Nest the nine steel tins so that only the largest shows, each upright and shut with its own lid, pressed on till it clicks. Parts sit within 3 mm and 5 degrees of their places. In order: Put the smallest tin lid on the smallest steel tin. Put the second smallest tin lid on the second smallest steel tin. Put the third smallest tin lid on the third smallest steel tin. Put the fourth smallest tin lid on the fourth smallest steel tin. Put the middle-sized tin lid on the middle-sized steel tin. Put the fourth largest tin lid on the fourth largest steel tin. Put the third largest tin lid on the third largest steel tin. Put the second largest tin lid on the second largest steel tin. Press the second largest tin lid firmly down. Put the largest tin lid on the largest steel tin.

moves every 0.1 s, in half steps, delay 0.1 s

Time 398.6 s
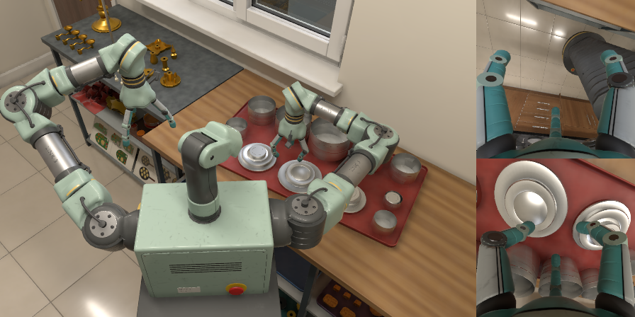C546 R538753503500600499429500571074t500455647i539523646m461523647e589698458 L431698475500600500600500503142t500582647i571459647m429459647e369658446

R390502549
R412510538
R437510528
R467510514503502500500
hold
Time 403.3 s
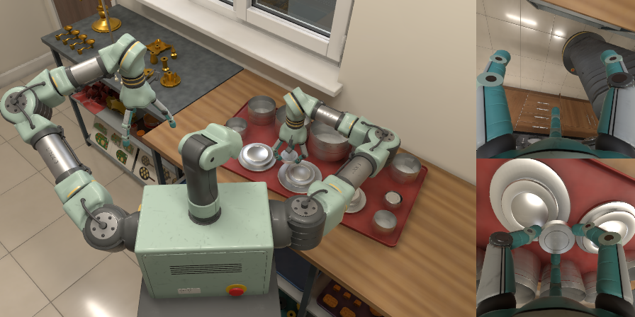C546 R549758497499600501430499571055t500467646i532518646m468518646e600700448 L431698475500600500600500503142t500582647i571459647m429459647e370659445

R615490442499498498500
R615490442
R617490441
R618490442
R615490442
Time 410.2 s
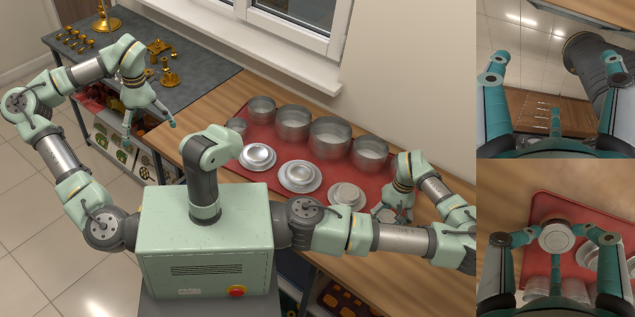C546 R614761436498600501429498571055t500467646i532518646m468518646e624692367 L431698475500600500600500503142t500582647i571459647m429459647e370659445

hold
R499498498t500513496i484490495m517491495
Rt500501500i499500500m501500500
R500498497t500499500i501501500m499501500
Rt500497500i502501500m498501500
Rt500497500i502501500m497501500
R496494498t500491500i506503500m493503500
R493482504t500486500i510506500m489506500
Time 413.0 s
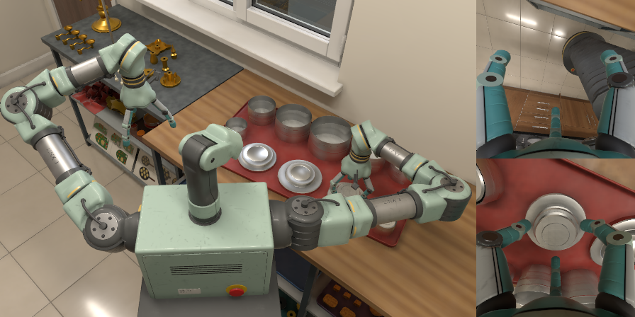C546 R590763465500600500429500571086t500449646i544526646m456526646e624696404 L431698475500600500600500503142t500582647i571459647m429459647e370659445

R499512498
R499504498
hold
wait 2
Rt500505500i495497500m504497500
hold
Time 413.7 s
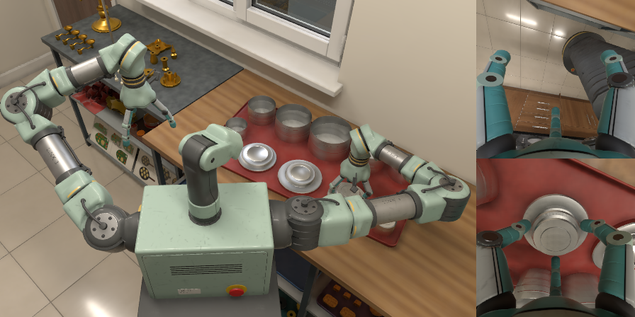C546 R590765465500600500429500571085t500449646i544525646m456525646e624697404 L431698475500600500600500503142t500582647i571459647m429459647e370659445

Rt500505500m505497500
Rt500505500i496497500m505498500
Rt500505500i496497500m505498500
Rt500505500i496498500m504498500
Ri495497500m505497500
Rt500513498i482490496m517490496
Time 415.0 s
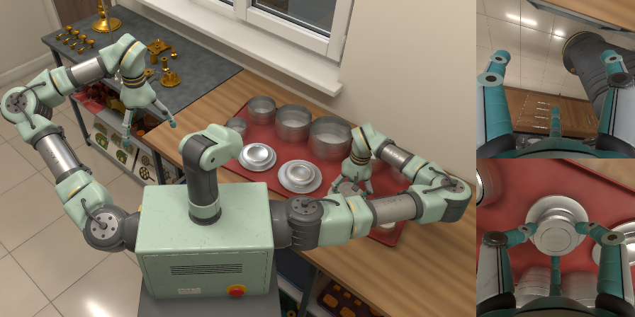C546 R592761463500600500429500571068t500459646i537521646m463521646e624695399 L431698475500600500600500503142t500582647i571459647m429459647e370659445

R570458415
R575464408e504492388 Le501500502
R575470408498502501500
R565482418
R551496435
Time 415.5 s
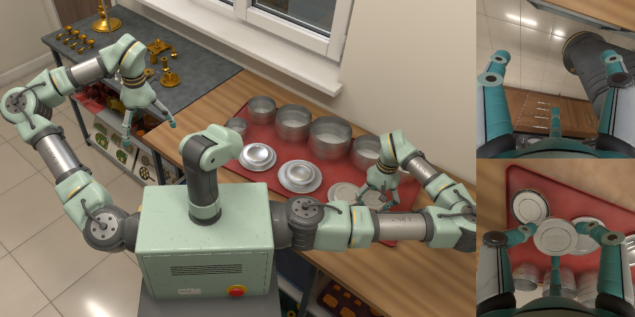C546 R608753444500600500430500571068t500459646i537521646m463521646e625693374 L431698474500600500600500503142t500582647i571459647m429459647e370659445

R530504460
R513504481
hold
R500498497
hold
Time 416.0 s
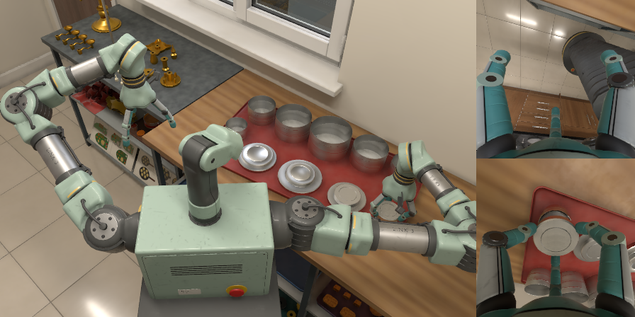C546 R613754438500600500430500571068t500459646i537521646m463521646e624692368 L431698475500600500600500503142t500582647i571459647m429459647e370659445

Rt500524493m533483487
hold
R497498497
R498510494
R498522491
R498524491
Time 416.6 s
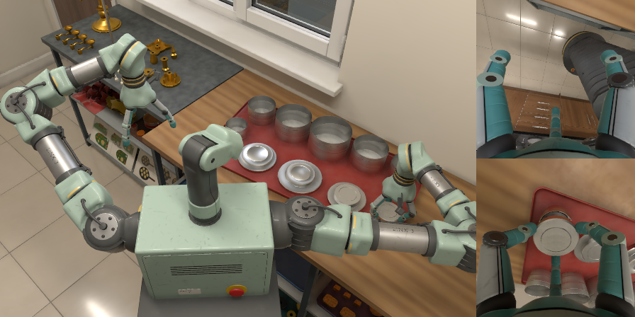C546 R614756437500600499430500571068t500459646i537521646m463522646e624692368 L431698475500600500600500503142t500582647i571459647m429459647e370659445

R498520494
R497516497
R496516498
R497516500
R499516498
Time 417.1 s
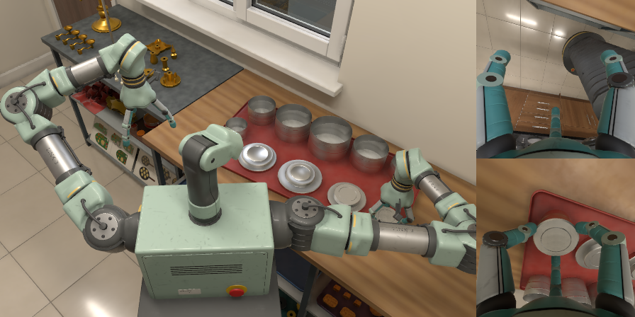C546 R613761437500600499430500571068t500459646i537521646m463522646e624692368 L431698475500600500600500503142t500582647i571459647m429459647e370659445

R499516498
R497516497
R499516498
R499518498i467483487
hold
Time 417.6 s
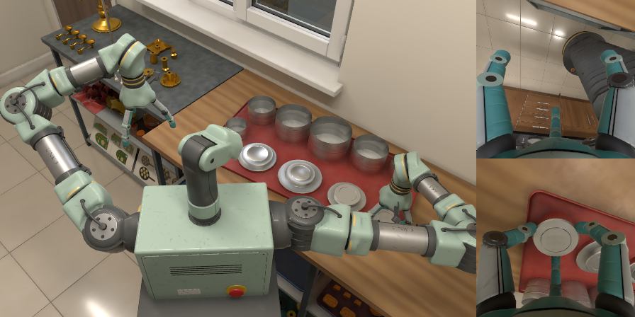C546 R613764437500600500430500571068t500458646i537521646m463521646e624693368 L430698474500600500600500503142t500582647i571459647m429459647e370659445

Ri468482488m531482488
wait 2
R499506496
R499496496
R499480496
R499462496e500504497
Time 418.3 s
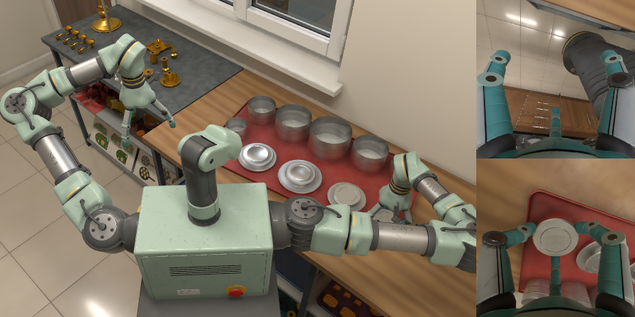C546 R613764437500600500430500571068t500458646i537521646m463521646e624692368 L431698475500600500600500503142t500582647i571459647m429459647e370659445

R499430498
R497406497
R496390498
R496390498
R497406500
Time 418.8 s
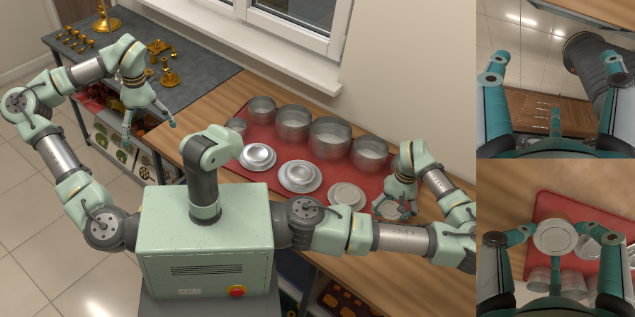C546 R613746436500600500430500571068t500458646i537521646m463521646e624690367 L431698474500600500600500503142t500582647i571459647m429459647e370659445

R499428498
R499458498
hold
hold
R497496497
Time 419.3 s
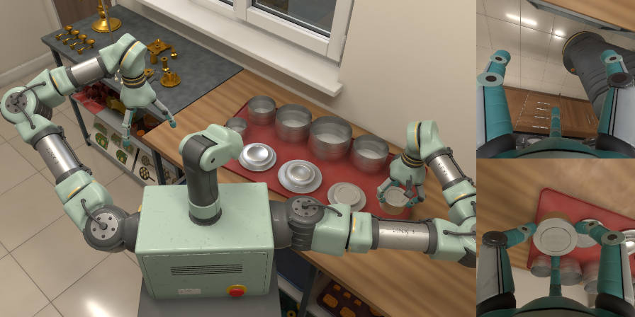C546 R613735437500600500430500571068t500458646i537521646m463521646e624689368 L431698475500600500600500503142t500582647i571459647m429459647e370659445

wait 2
B500500502
B501501504
B502501507
B503502509
B503502511
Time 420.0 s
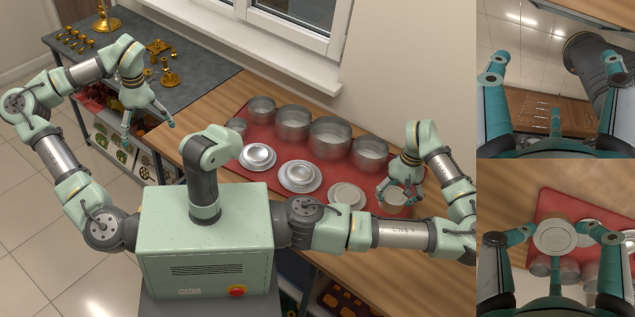C546 R612735439500600500429500570068t500458646i537521646m463521646e624689372 L429698474500600500600500505142t500582647i571459647m429459647e368659444

B504503513
B505503515
B505503516
B505503517
B505503517
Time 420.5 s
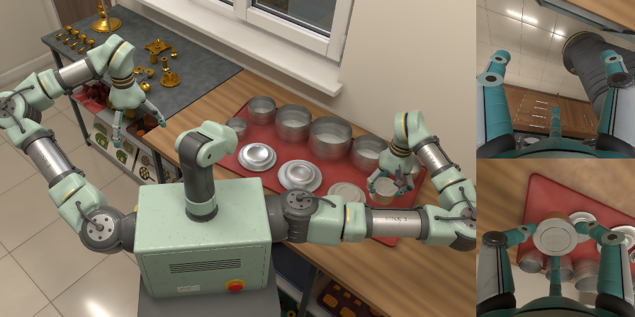C546 R607735448500600500425500566068t500458646i537521646m463521646e622689382 L422698474500600500600500510142t500582647i571459647m429459647e363659440

B505504517
B504504516
B504503515
B504502514
B503502512
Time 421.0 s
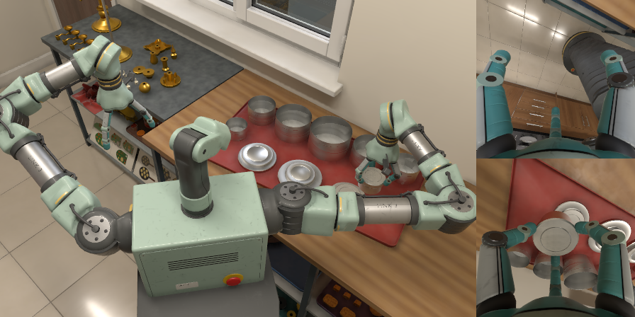C546 R600735458500600500421500562068t500458646i537521646m463521646e619689392 L414698472500600500599500516142t500582647i571459647m429459647e357659435

B503502509
B502501507
B501501504
B501501504
B504503512
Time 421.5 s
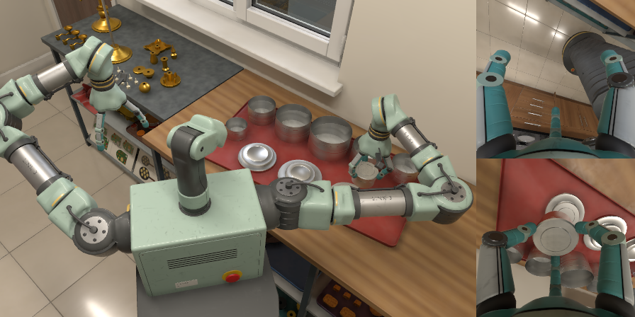C546 R597735462500600499420500560068t500458646i537521646m463521646e618689397 L411698472500600500598500518142t500582647i571459647m429459647e355659433

B508506528
B513509545
B516511557
B517513562
B516512558
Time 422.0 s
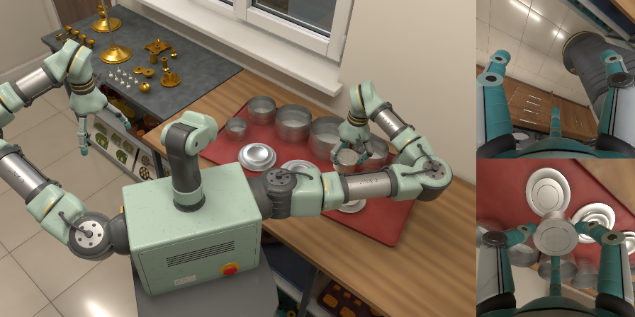C546 R578735484500600499412500547068t500458646i537521646m463521646e607689426 L393698467500600500595500532142t500582647i571459647m429459647e341659418

B514510548
B509507532
hold
hold
hold
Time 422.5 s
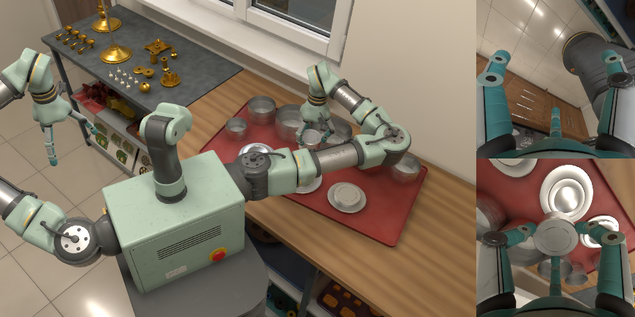C546 R560735499500600499407500536068t500458646i537521646m463521646e598689441 L377698459500600500590500544142t500582647i571459647m429459647e334659408

hold
hold
hold
hold
hold
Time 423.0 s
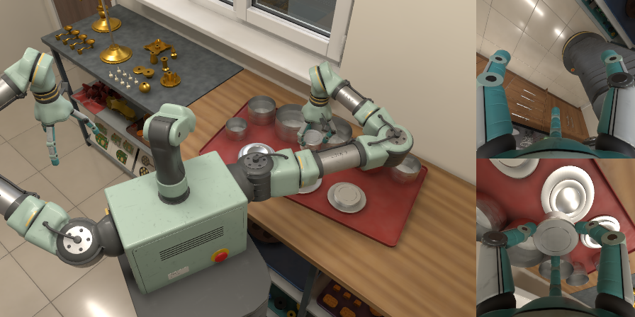C546 R560735500500600499407500536068t500458646i537521646m463521646e598689442 L378698460500600500590500544142t500582647i571459647m429459647e335659408

hold
hold
R499496498
hold
E497500
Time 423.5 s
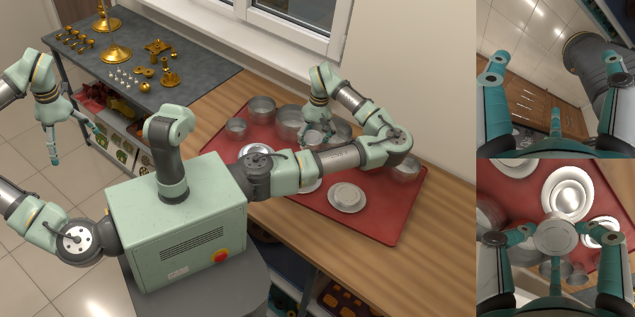C546 R561735499500600500407500537068t500458646i537521646m463521646e598689441 L378698460500600500590500544142t500582647i571459647m429459647e335659408

E479499
E449497
E419495
E403495
E410495
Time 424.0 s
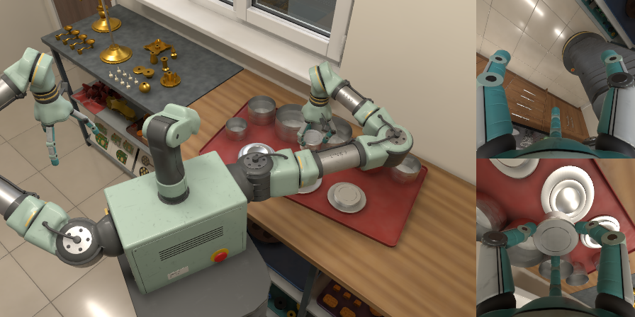C546 R561735499500600499407500536068t500458646i537521646m463521646e598689441 L378698460500600500590500544142t500582647i571459647m429459647e335659408

E437497
hold
hold
hold
hold
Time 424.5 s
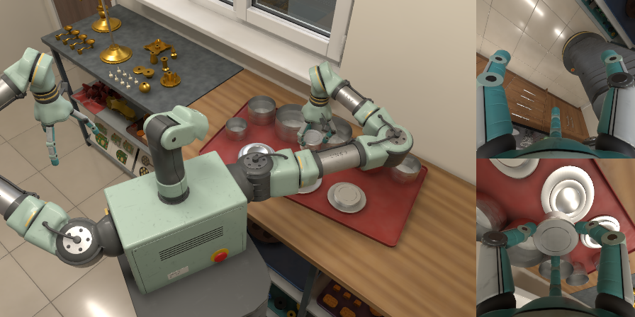C546 R561735499500600499407500537068t500458646i537521646m463521646e598689441 L378698460500600500590500544142t500582647i571459647m429459647e335659408

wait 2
R493484501
R484474507
R463474524500498500500
R440484541500496500500
R419498557500496500500
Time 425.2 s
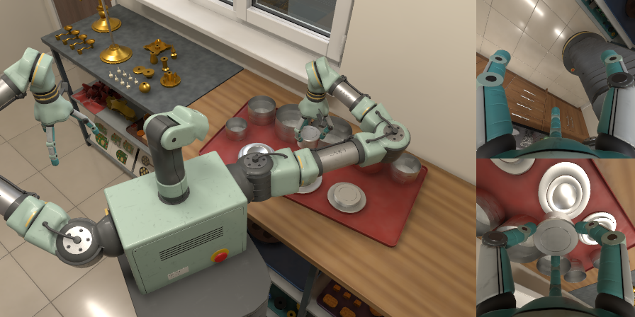C546 R557732502500600499407500536068t500458646i537521646m463521646e597688445 L378698460500600500590500544142t500582647i571459647m429459647e335659408

R408506566500496500500
R403512567500496500500m532483488
R403514567500494500500
R403514567
R403514567503496500500
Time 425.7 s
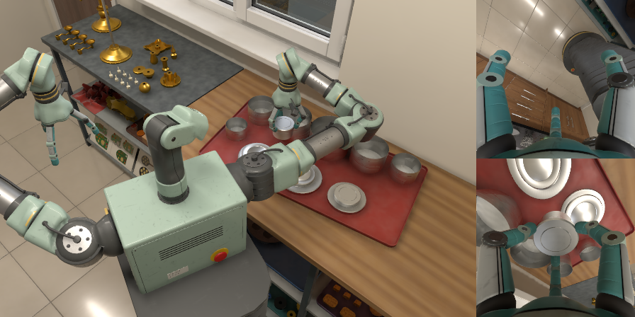C546 R534735519500600499405500532068t500458646i537520646m463521646e584693473 L378698460500600500590500543142t500582647i571459647m429459647e335659408

R403514567503496500500
R403516567503494500500e419512586
R403516567501494501500
R405516565501494501500
R408518566
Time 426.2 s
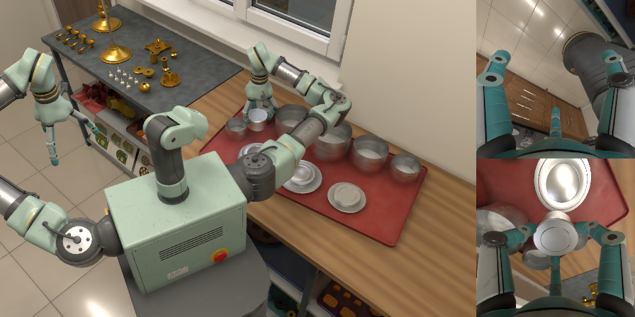C546 R512740535500600499404500528068t500458646i537520646m463521646e565697492 L378698460500600500590500544142t500582647i571459647m429459647e335659408

R414522560501496499500
R432526548
R453526531
R477516514501498501500
hold
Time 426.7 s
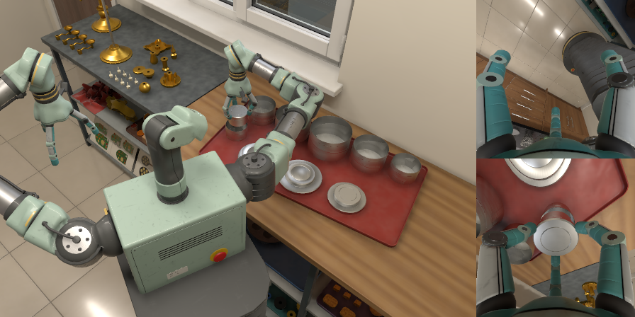C546 R498746546500600499404501526068t500458646i537520646m463521646e551700501 L378698460500600500590500543142t500582647i571459647m429459647e335659408

R499496499
hold
hold
R497514497501500499500
R500530497
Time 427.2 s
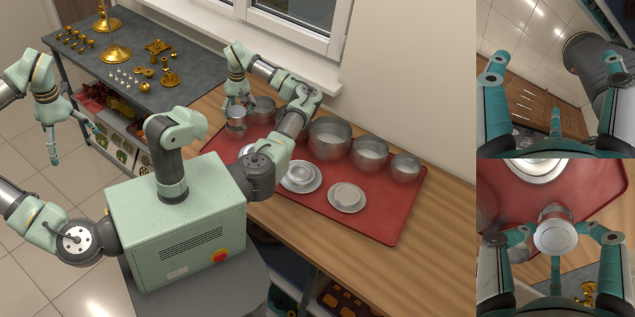C546 R498747546500600500403500526068t500458646i537520646m463521646e551700501 L378698460500600500590500544142t500582647i571459647m429459647e335659408

R500544497
R500542497
R500536497
R499526496
R500518497
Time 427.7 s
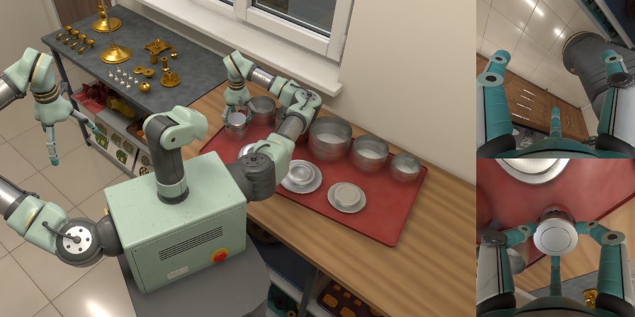C546 R498756546500600500403500526068t500458646i537520646m463521646e551705500 L378698460500600500590500544142t500582647i571459647m429459647e335659408

R500516497
hold
R499502499
hold
R499496496
hold
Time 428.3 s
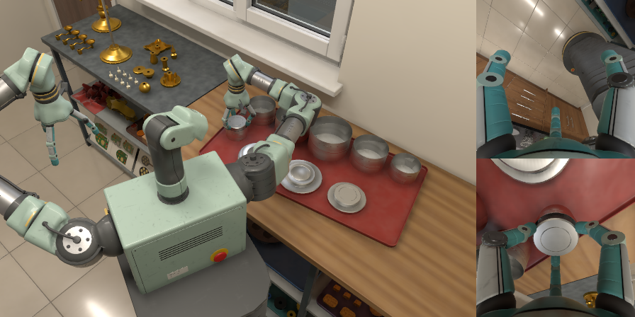C546 R498759546500600500403500526068t500458646i537520646m463521646e551707500 L378698460500600500590500544142t500582647i571459647m429459647e335659408

R500498497t500519495i475487492m525487492
R500498497t500506499i491495499m509495499
R502498496t500499500i501500500m499500500
Rt500498500i502501500m498501500
Rt500497500i502501500m498501500
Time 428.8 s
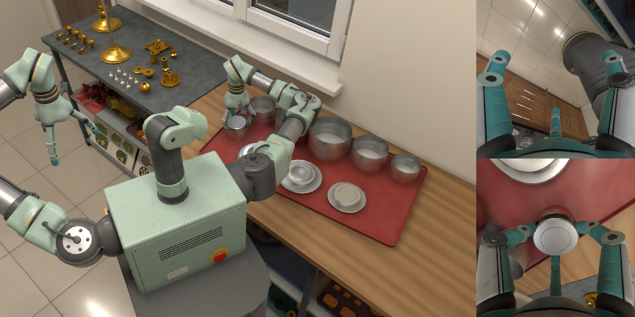C546 R498759546500600500403500526072t500456646i539521647m462522647e551707500 L378698460500600500590500544142t500582647i571459647m429459647e335659408

Rt500496500i503502500m497502500
R500494497t500488500i509506500m490506500
R506484492t500488500i510507500m489507500
R516472482
R541470461
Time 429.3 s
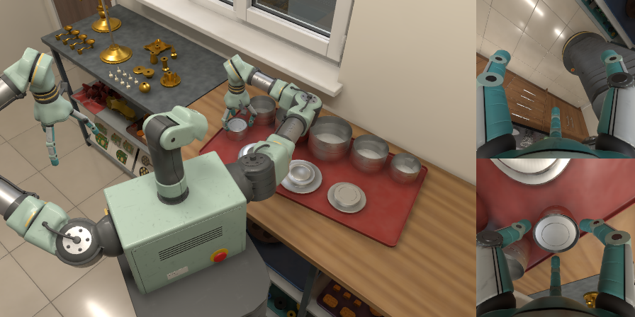C546 R499758545500600500403500526094t500445646i548527647m452528647e553706499 L378698460500600500590500544142t500582647i571459647m429459647e335659408

R565476441t500498500
R587484423
R594492416
R596496412
R596498412
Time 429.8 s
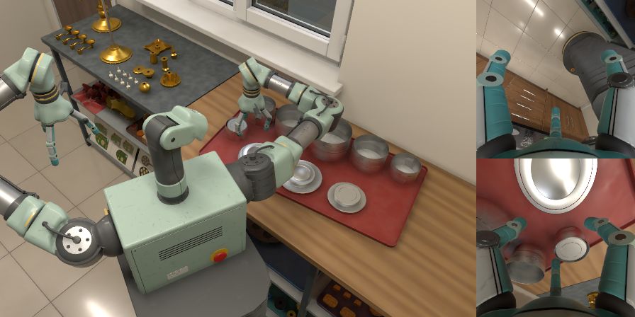C546 R515754531500600501403500526100t500442646i550529647m450529647e572703485 L378698460500600500590500544142t500582647i571459647m429459647e335659408

R596500412
R597500413
R597500413
R597498413
R597498411
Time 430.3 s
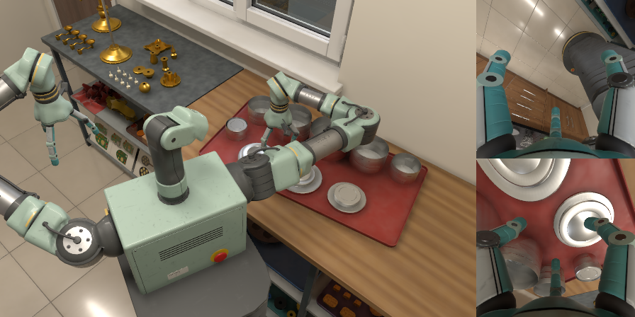C546 R537755512500600500403500526100t500442646i550529647m450529647e591691461 L378698460500600500590500544142t500582647i571459647m429459647e335659408

R596498412e544438381
R596500412e534444379
R596500412e524452380
R597500413e516452380
R597498413e509458379
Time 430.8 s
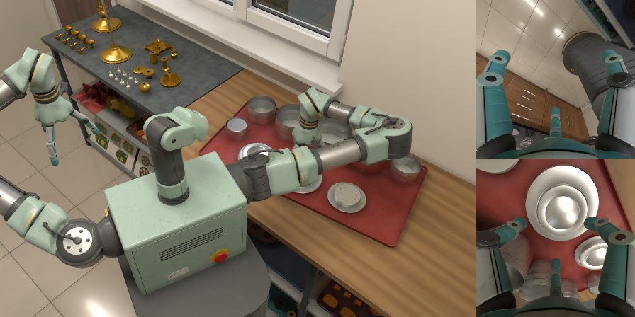C546 R559755492500600500403500526100t500442646i550529647m450529647e598678433 L378698460500600500590500544142t500582647i571459647m429459647e335659408

R597500413
R596500412
R594504413
R591506419
R572514434
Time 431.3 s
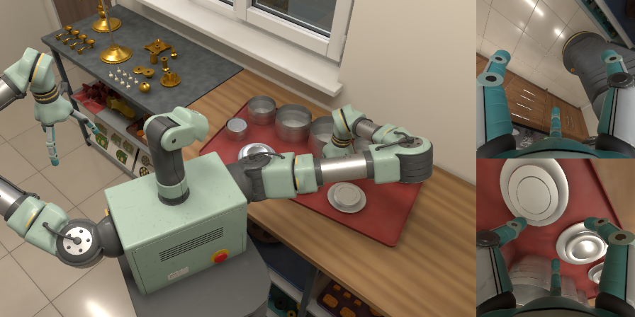C546 R581756473500600500403500526100t500442646i550529647m450529647e597670407 L378698460500600500590500544142t500582647i571459647m429459647e335659408

R551518452e494504456
R528514474
R512506489
hold
hold
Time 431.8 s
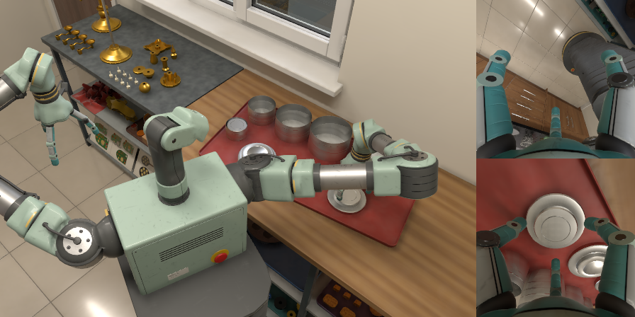C546 R590760465500600500403500526100t500442646i550529647m450529647e596671401 L378698460500600500590500544142t500582647i571459647m429459647e335659408

hold
R499510499
R497522500
R497534500
R499534499
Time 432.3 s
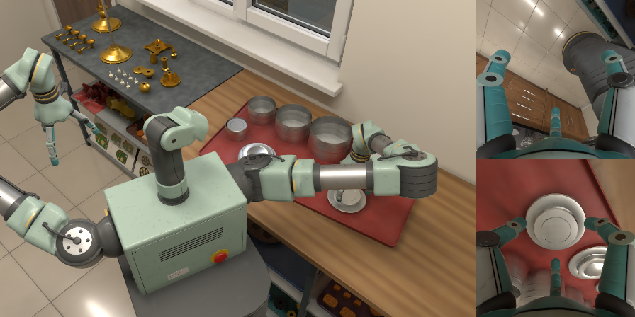C546 R590762465500600500403500526100t500442646i550529647m450529647e597673403 L378698460500600500590500544142t500582647i571459647m429459647e335659408

R499530499
R499524499
hold
R500504497
hold
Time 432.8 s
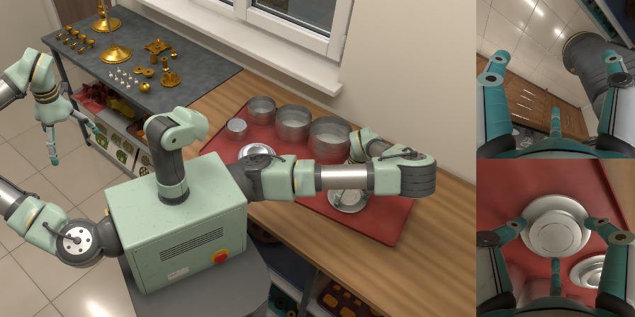C546 R590768465500600500403500526100t500442646i550529647m450529647e598675404 L378698460500600500590500544142t500582647i571459647m429459647e335659408

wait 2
Rt500506500i496498500m504498500
Rm504497500
Ri496498500m504497500
Ri496497500m504497500
Ri496497500m504498500
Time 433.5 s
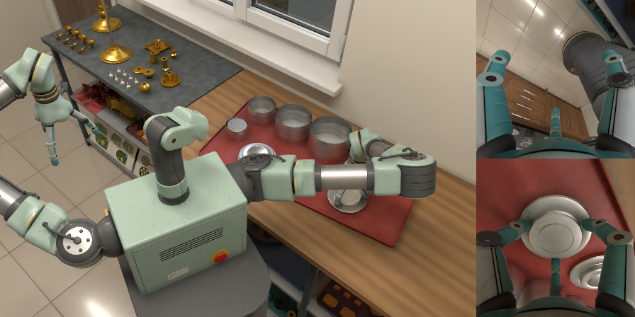C546 R590769465500600500403500526090t500447646i546527647m454526647e598675404 L378698460500600500590500544142t500582647i571459647m429459647e335659408

Rt500501500i496497500m504498500
Rt500505500i496498500m504498500
Ri500501500m501500500
Ri494497499m506497499
Rt500514499i481489497m519489497
Rt500523496i468481491m531481491
Rt500527494i466480489m534480489
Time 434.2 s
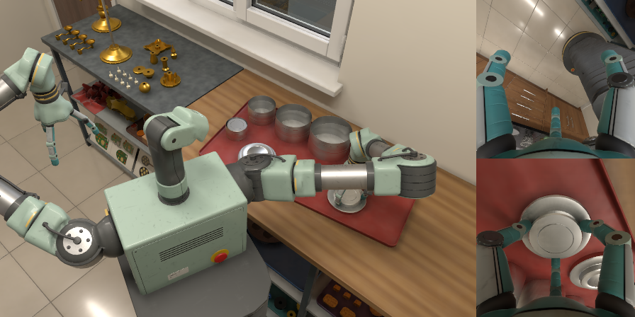C546 R590768465500600500403500526082t500450646i542524646m457524646e598675404 L378698460500600500590500544142t500582647i571459647m429459647e335659408

R499496499i467481489
R494484503
R486470511
R462462530
R438462551
R415470570e511514578
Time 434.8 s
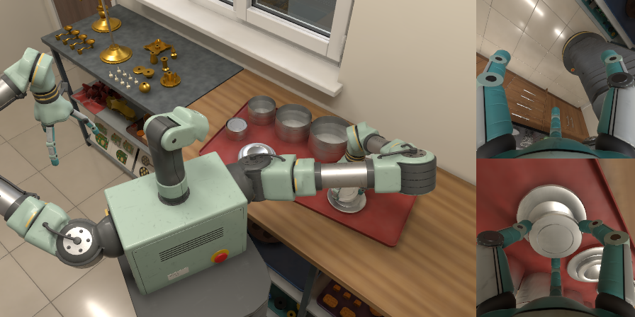C546 R584763470500600500403500526082t500451646i542524646m458525646e598674409 L378698459500600500590500544142t500582647i571459647m429459647e335659408

R407474580
R402480585
R400480584
R399482582
R400482584
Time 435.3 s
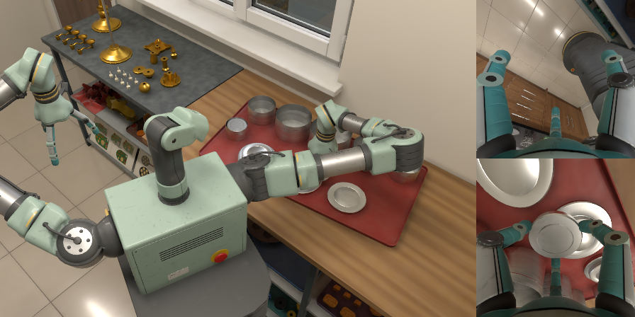C546 R565759488500600500403501526082t500451646i542524646m458525646e599678427 L378698460500600500590500544142t500582647i571459647m429459647e335659408

R400482584
R400482584
R400480584
R400482584
R400482584
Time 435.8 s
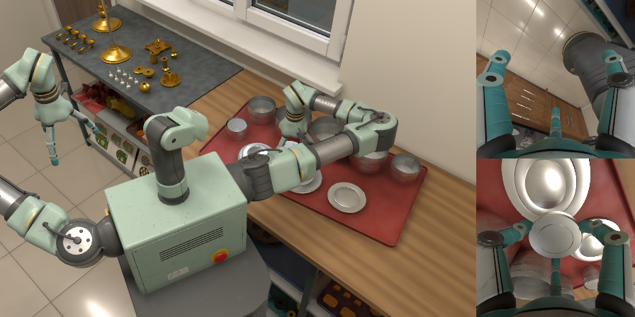C546 R540755510500600500403500526082t500451646i542524646m458525646e591691461 L378698460500600500590500544142t500582647i571459647m429459647e335659408

R400482584e426558617
R400480584e418542611
R400480584e410530605
R400480584e401524599
R400482584
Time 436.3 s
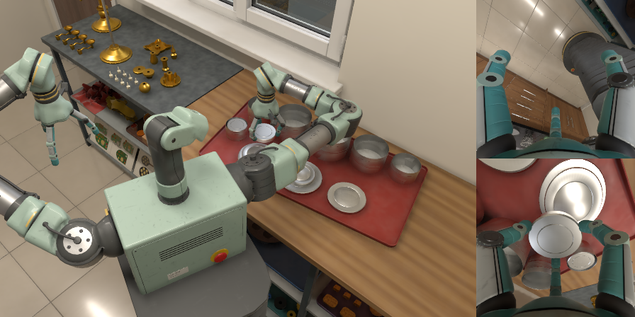C546 R518752529500600499403500526082t500451646i542524646m458525646e572701486 L378698460500600500590500544142t500582647i571459647m429459647e335659408

R402486582
R406492578
R425500563i467482489m533479489
R445508544
R471508522
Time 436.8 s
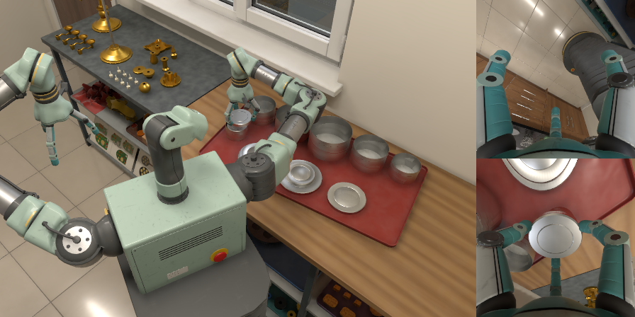C546 R499751546500600499403501526082t500451646i541524646m457525646e552703500 L378698460500600500590500544142t500582647i571459647m429459647e335659408

R488502508
hold
hold
hold
hold
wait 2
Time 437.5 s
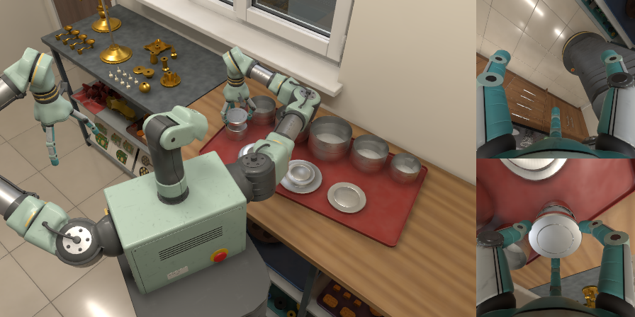C546 R498752547500600500403500526082t500451646i541524646m457525646e550703501 L378698460500600500590500544142t500582647i571459647m429459647e335659408

R502496496
hold
hold
hold
R499510493
R499522487
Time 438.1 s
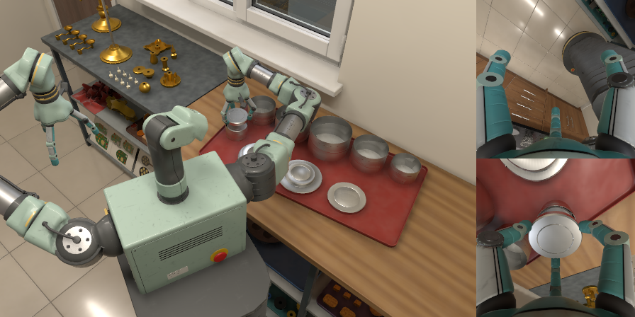C546 R498752547500600500403500526082t500451646i541524646m457525646e550703501 L378698460500600500590500544142t500582647i571459647m429459647e335659408

R499526487
R499520493
R500518497
R500516497
R500516497
